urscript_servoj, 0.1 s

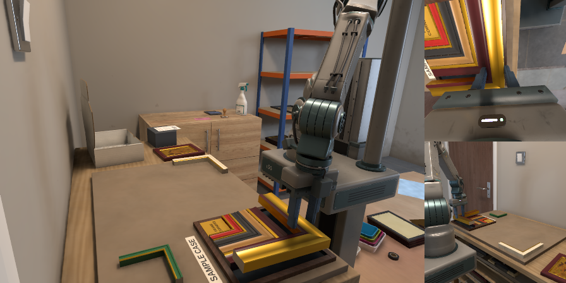R joints -72 29 -30 117 18 39 122, 363 318 77, 3 -4 -100, -100 0 -3, 39. Torso joints 522. Base. Camera 757 713 404, -39 -87 -28, -91 41 2
servoj([-1.2630, 0.5091, -0.5259, 2.0404, 0.3142, 0.6876, 2.1206])
rq_move(164)
set_torso([0.522])
set_base([0.000, 0.000, 0.0000])

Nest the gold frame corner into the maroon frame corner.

servoj([-1.2626, 0.5136, -0.5240, 2.0416, 0.3162, 0.6807, 2.1204])
rq_move(187)
